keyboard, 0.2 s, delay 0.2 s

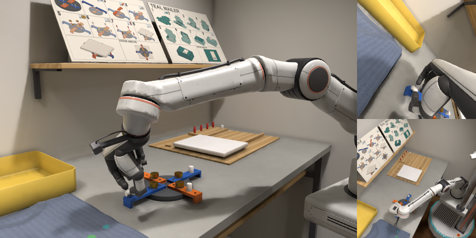R -125 325 725, 21 96 16, -63 0 78, 12, tips 24 43 154, 24 91 157, 9 62 105, -14 57 94, -30 55 84. Base. Camera 358, 0 18 98, 100 0 0

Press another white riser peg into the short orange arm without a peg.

> f5 x1
